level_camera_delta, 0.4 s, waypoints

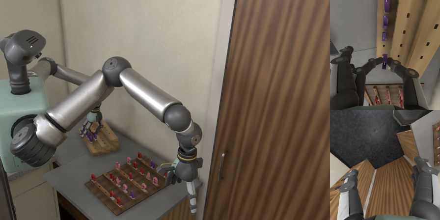R 96 708 782, 0 100 0, -40 0 92, 126, tips 0 -75 145, 23 74 147, 0 74 147, -23 74 147. L -386 1021 1651, -6 100 -5, 85 7 52, 5, tips 0 12 145, 23 -78 145, 0 -11 146, -23 -84 143. Base. Camera 2006, 2 45 89, 100 -5 0

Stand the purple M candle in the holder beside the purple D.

R501501499500500500500 L482521509500500500495t500491496i500500500m500513494r500495497 B500500500
